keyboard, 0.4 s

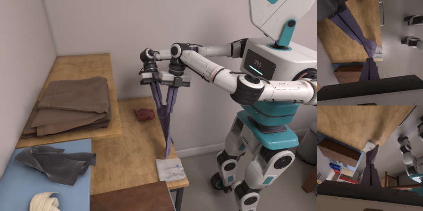R 20 545 818, 25 74 -62, 86 12 50, 3. L 62 517 750, -12 97 -19, 96 16 24, 3. Base. Camera 1575, 1 55 83, 100 -3 0

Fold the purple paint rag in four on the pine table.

R> d6 r7 w8 i3 e5 j2 x3 L> d7 f2 w6 i5 e1 x2
